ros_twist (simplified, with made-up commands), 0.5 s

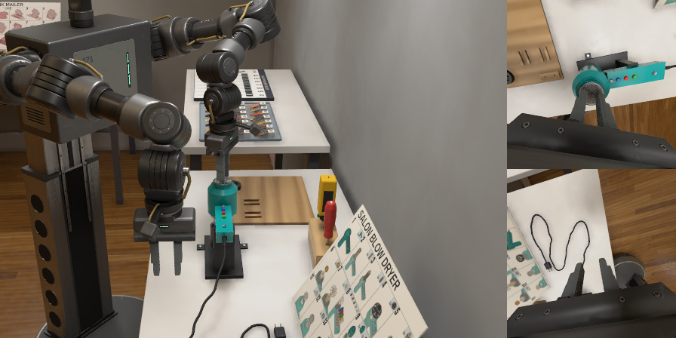R 669 -366 251, 0 0 -100, -78 -62 0, 29. L 480 60 232, 0 0 -100, 26 -97 0, 18. Base. Camera 1314 -1043 900, -50 75 -43, 82 56 2

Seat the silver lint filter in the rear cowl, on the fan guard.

right_twist: {linear: {x: 0.000, y: 0.000, z: 0.000}, angular: {x: 0.00, y: 0.00, z: 0.00}}
right_gripper: {position: 0.029}
left_twist: {linear: {x: -0.001, y: 0.001, z: -0.023}, angular: {x: 0.00, y: 0.00, z: 0.00}}
left_gripper: {position: 0.018}
cmd_vel: {linear: {x: 0.000, y: 0.000}, angular: {z: 0.000}}
